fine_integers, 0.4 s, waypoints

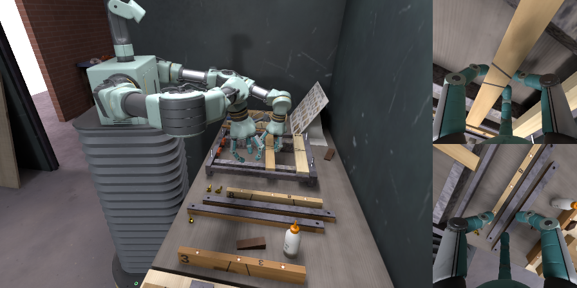R 483 -219 218, 25 0 -97, -14 -99 -4, 44, tips 0 -30 146, 26 15 146, -26 15 146. L 630 71 80, -8 1 -100, 67 74 -5, 37, tips 0 22 143, 34 -19 147, -18 -5 142. Base. Camera 391 -948 663, -3 88 -48, 100 2 -3
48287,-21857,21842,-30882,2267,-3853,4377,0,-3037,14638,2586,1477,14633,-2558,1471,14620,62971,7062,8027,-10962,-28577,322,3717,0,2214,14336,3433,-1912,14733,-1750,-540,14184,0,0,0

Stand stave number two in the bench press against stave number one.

48277,-21852,21850,-30883,2267,-3850,4382,0,-3047,14653,2598,1474,14627,-2572,1469,14614,62958,7052,8086,-10961,-28568,322,5163,0,3205,14444,4053,-2195,14671,-2637,-1212,14394,-3,3,2
